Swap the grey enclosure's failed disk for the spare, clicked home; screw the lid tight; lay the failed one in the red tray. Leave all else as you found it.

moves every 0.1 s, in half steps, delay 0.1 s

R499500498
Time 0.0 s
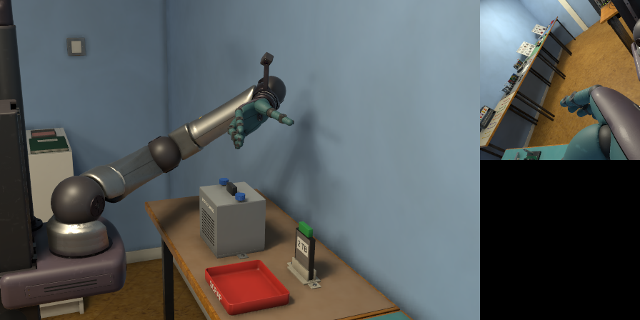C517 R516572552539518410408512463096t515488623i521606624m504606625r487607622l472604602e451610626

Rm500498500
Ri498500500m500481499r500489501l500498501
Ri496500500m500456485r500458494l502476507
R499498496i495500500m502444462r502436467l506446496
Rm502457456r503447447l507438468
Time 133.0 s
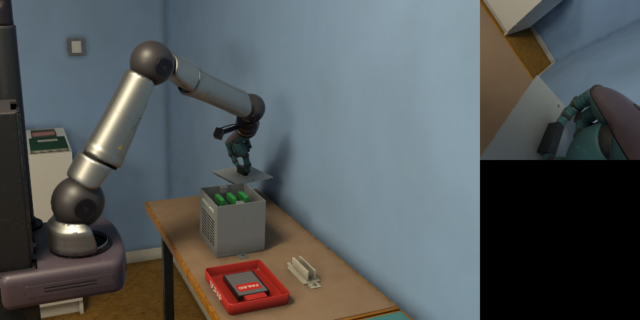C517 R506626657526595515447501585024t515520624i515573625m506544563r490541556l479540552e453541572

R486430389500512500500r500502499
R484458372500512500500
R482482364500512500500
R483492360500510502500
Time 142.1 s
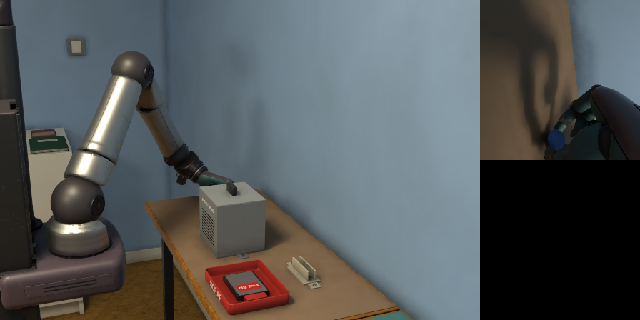C517 R495657632525571434594500535010t515528624i515563625m506543572r490540564l479539557e437550601

R499420498501484513500m500500497
R499384496501474521500m500500497r500500497
R499356496501464527500m500500497r500500497l500500498
R500338494502458532500
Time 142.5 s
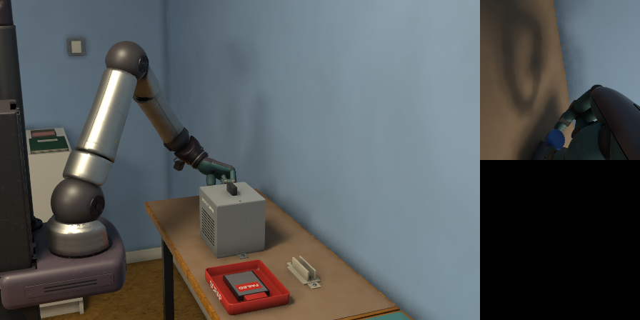C517 R495644632526573436590507544010t515528624i515563625m506544568r490540561l479540555e435543592

R498340485503450538500i502490497m500500497r500501497l500500498
R496356468505442545500
R497388454508434549500t500509498m500500497l500501498
R497426448514430551500
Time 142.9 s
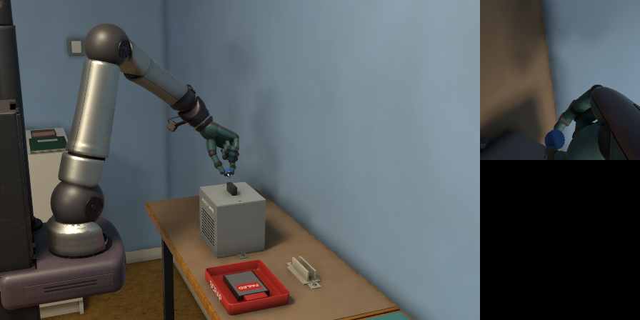C517 R495620629525580445570524567010t515528624i516563625m507544565r490541558l479540552e430532569

R497458446517430549500m500501498r500501499
R497476446519432546500
R498486442522430545500
R497492437524428543500r499501499l500501500
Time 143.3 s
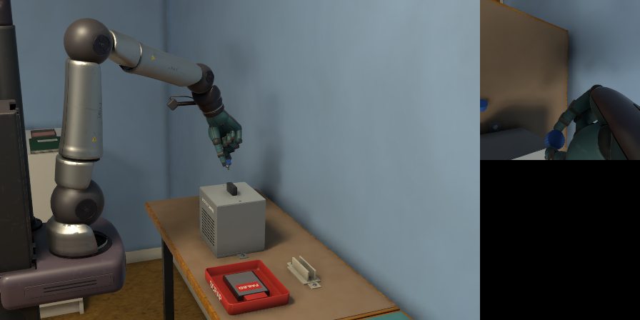C517 R494613621520590461531532590011t515528624i516563625m507545563r490542557l478541551e423529554

R498496435525424541500
R498500442523408541500
R498504450518390542500
R499506465511374540500
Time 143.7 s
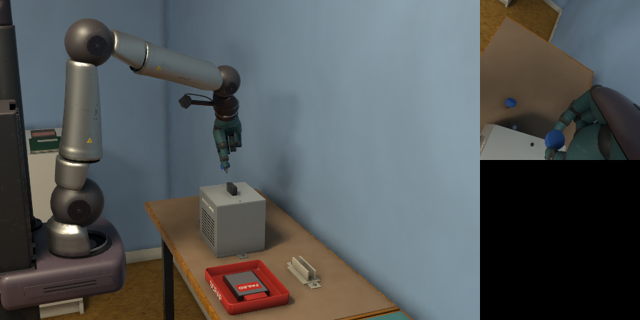C517 R494612612512597480481522596011t515528624i516563625m507545563r490542556l478542551e424528551

R499506479501366537500
R500506490496364534500
R500506494494366532500
R501508494495382528500
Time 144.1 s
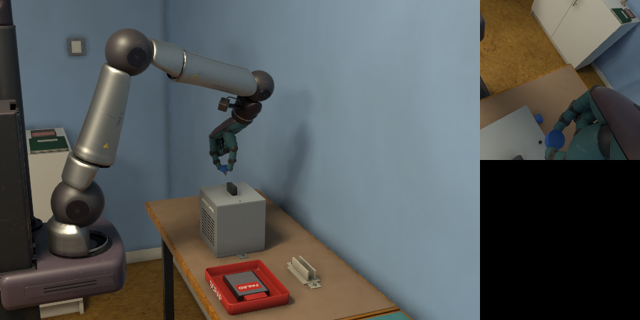C517 R493613609503599488413509549011t515528624i516563625m507545563r490542556l478542551e449536556

R500506494495404521500
R499504496497438514500
hold
R499502498499488504500
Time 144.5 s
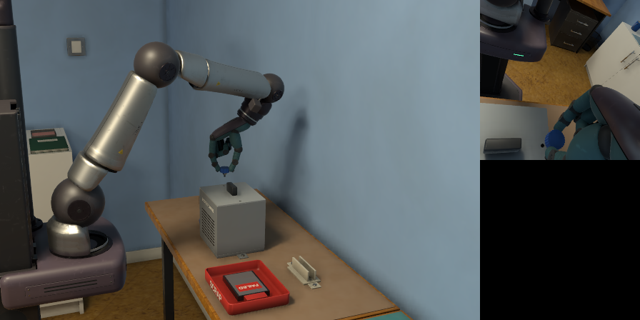C517 R493614609499599487400501508011t515528624i516563625m507545563r490542556l478542551e458541561

R499500498
hold
hold
R497510497499500498500
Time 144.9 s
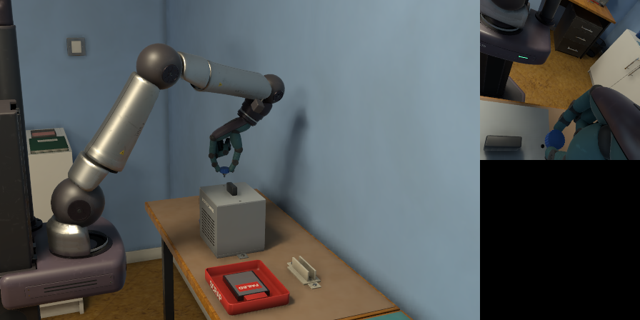C517 R493614609499599486400500506011t515528624i516563625m507545563r490542556l478542551e459542561

R497520495499500496500
R497524495
R497520497
R499516498t502510498r500501500
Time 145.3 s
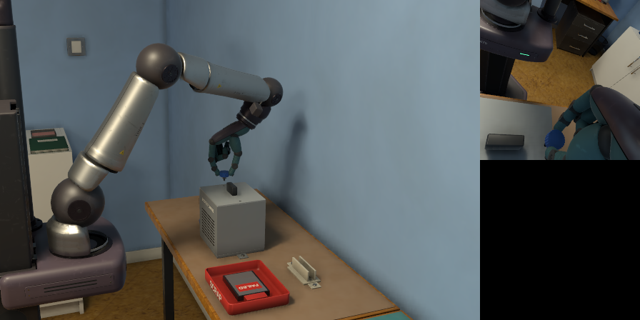C517 R493617609501599486400501506011t515528624i516563625m507545563r490542556l478542551e458542561

R499512498
R499508498
hold
hold
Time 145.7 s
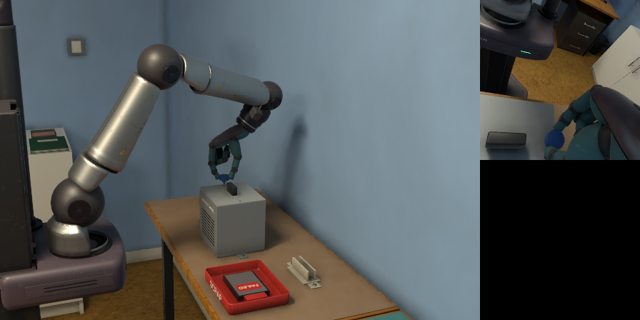C517 R493619609501599486400502506011t515528624i516563625m507545563r490543556l478542551e459542561

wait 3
R499502498
R499506498
R497508497
R499508498
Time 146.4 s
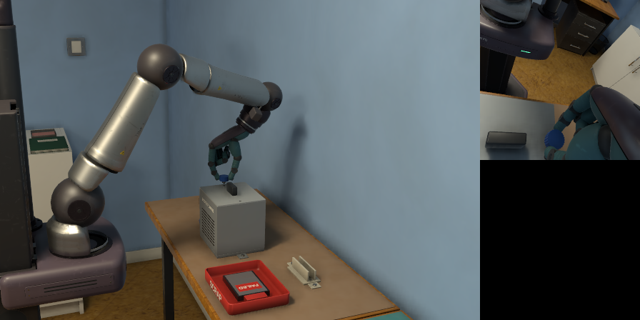C517 R493620609501599486400502506011t515528624i516563625m507545563r490543556l478542551e459542562

R499506498
hold
hold
hold
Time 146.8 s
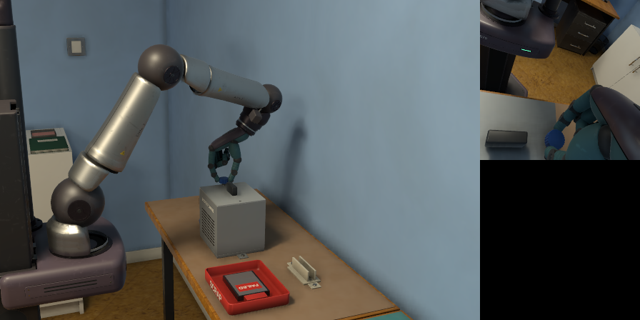C517 R493621609501599486400502506011t515528624i516563625m507545563r490543556l478542551e459542562

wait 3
R497498495
hold
hold
R499498496500548500500
R501498496500598500500t501511497i501489497
R503498497500638500500t501512497
R503498497500652500500t502512497
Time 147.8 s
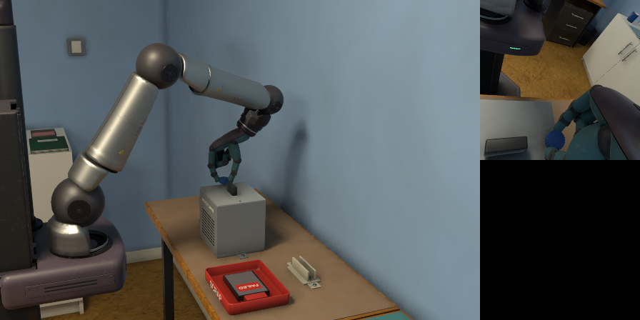C517 R493621609498599486404502526011t514528624i516563625m507545563r490543556l478542551e458541559

R503498497502656500500
R503498495502658500500
R503498495502658499500
R503498495500658498500
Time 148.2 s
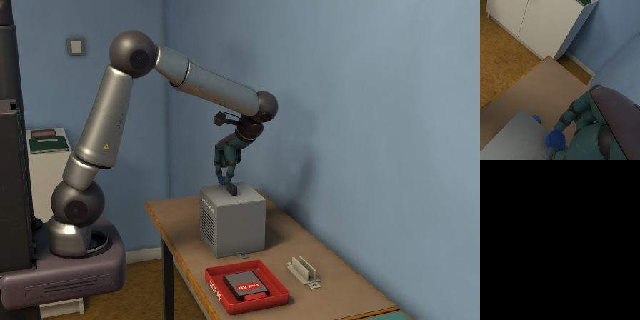C517 R493621609487599493467502594011t513528624i515563625m507545563r490543556l478542551e438531551

R502498492500652498500
R502498492502646499500
R500498492502626499500
R500498492502602499500
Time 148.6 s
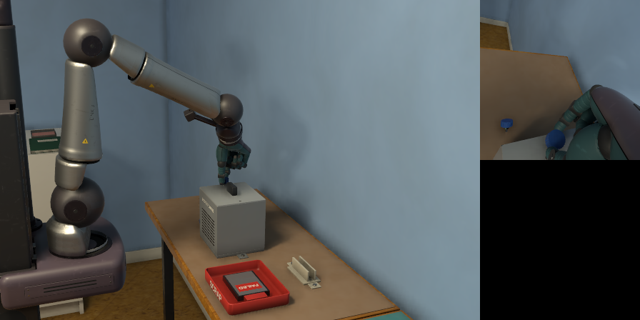C517 R493621609486599503540503592010t514529624i515563625m507545563r490543556l478542551e422528549

R500498494500584498500
R500500494500574498500
R499498496500570498500
R499498496500568498500
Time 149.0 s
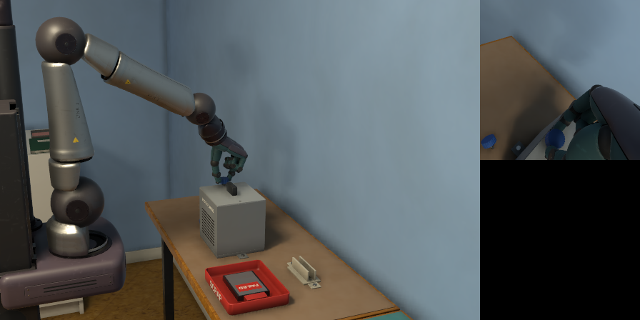C517 R493621609490599510581503559010t515529624i515564625m507545563r490543556l478542551e410528547

R499498496500568500500
R499498496500568500500
R499498496500568498500
R497500495500572498500
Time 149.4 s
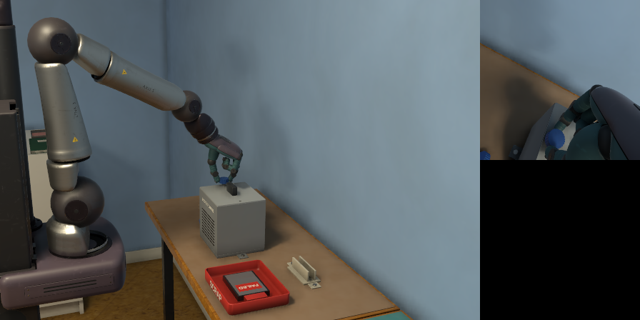C517 R493621609494599513597503524010t515529624i515564625m507545563r490543556l478542551e407528546

R497500495500582498500
R499498496500590498500
R499498496500602500500
R497498495500622500500
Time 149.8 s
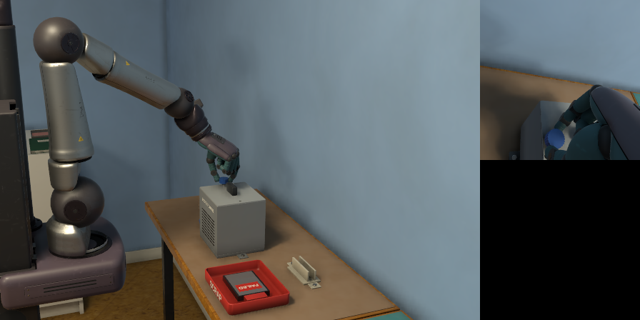C517 R493621608500599514598502481010t515529624i515564625m507545563r490543556l478542551e411528547

R497498497500640500500
R497498497498650500500
R496498499498654500500e645542573
R496498499498656501500
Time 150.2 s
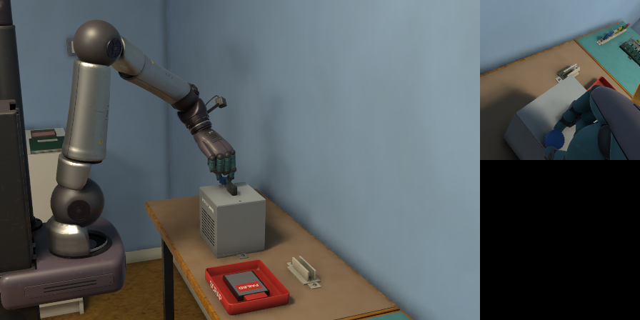C517 R493621608511599510552503414011t515528624i515563625m507545563r490543556l478542551e437532557

R496498499496620501500t501507498i501493498e570536573
R497496497490530500500t501501500i500499500
R497492497485440500500t501498500i500502500
R497490495483380504500t501496500i500504500
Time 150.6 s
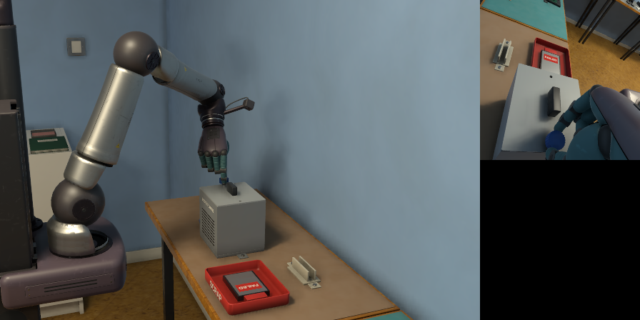C517 R493621608514599500498500400011t514528624i515563625m507545563r490543556l478542551e445536565

R499490496484356508500t500496500i500504500
R500492498483346510500
R500494498485348511500t500499500i500503500m500499504r500499502l500499501
R498496500489356510500m500499506r500498506l501498505
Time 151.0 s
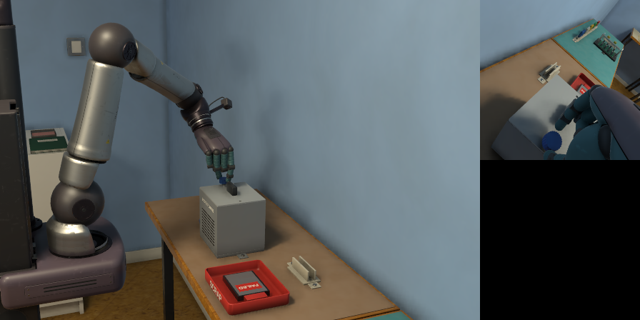C517 R493619608510600500565494424018t515523624i515567625m507545563r490543556l478542551e432530557

R499498498491366510500t500501500m500500506r500499504l500499503
R499498498496384507500m500500506r500497504l501498504
R500496498499404506500m500500502r500498504l501498503
R502496499501420504500m500500502
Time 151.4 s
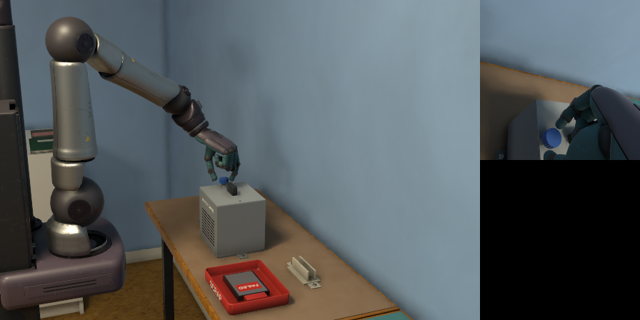C517 R493620608503600499600497491018t515524624i515569625m507544569r490541561l478540555e414528547

R502496499501426504500m500500502l500500502
R502496499501430502500r500501502
R502496499502430500500m500500502l500501501
R502496499500432500500m500500502l500500501
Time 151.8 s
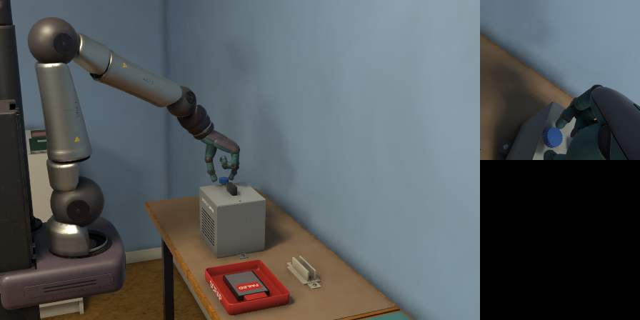C517 R493619608499600500592501539018t515524624i515569625m507543572r490540565l478539558e407528545

R502498499500432498500
R500498498500432498500
R500498498502426499500
R500498500502418499500
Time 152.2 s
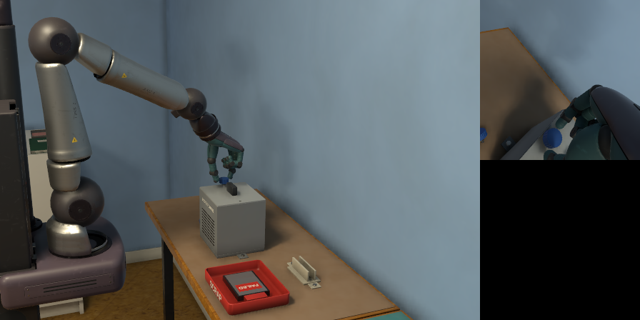C517 R493619608500600499571501571018t515524624i515569625m507543574r490540566l478539559e409528546

R502498500502412499500
R500498500502398500500
R500498498502380500500
R500498498502360500500
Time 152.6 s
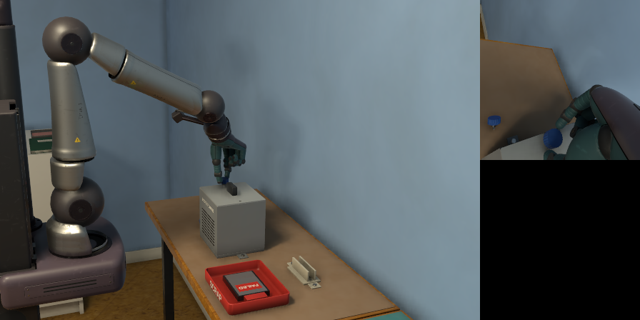C517 R493619608500600499535501594018t515524624i515569625m507543574r490540566l478539559e416528548

R500500498502350499500
R500502498502344500500
R499504496500344500500
R499506496500344500500
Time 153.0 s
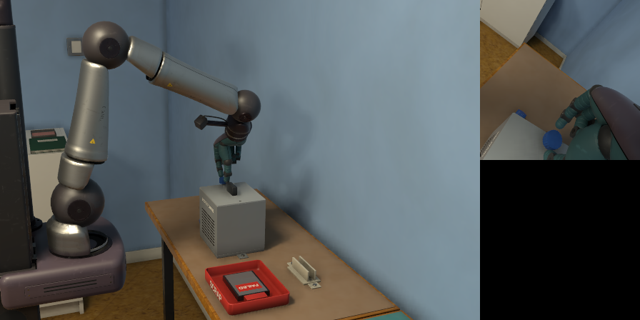C517 R493619609501600500456500590018t515524624i515569625m507543574r490540566l478539559e435531554

R499506496500344500500
R499504498498366501500t500505500i499496500
R500502498498412501500
R499500498498456501500i500496500
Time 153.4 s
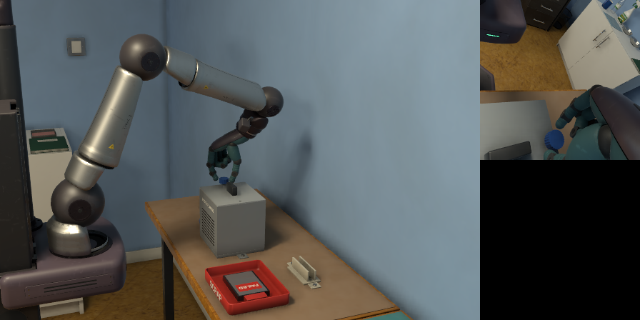C517 R493620608500600501402500518015t515526624i515568625m507543574r490540566l478539559e453539562

R499500498i500497500
R499500498t500504499i501495499
Rt501509498i502491498m500500497r500500497l501501498
Rt501512496i502489496l501501497
